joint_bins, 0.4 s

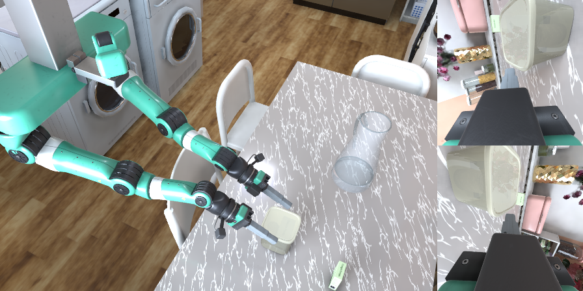R joints -13 69 29 -16 -35 -71, 737 -69 110, 90 5 -43, 43 1 90, 0. L joints -15 69 29 -23 -36 -64, 733 65 111, 90 0 -44, -44 -1 -90, 0. Torso joints 71. Base. Camera 826 -607 1115, -30 59 -75, 89 45 0

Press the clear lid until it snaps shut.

126 131 126 126 126 130 0 126 134 118 122 130 135 1 128 128 128 128
